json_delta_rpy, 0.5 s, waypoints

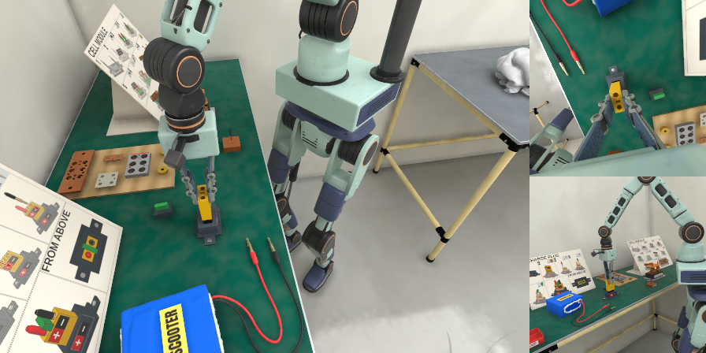R 478 47 108, 1 0 -100, 83 -56 1, 20. Base. Camera 678 444 585, -49 -50 -71, -71 70 -1

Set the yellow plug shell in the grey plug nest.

{"arm": {"position": {"x": 1.6, "y": -1.1, "z": -7.4}, "rotation": {"roll": 0.1, "pitch": 0.7, "yaw": -0.8}, "grip": 0.07}, "base": {"forward": -0.1, "left": 0.1, "turn_left": 0.0}}
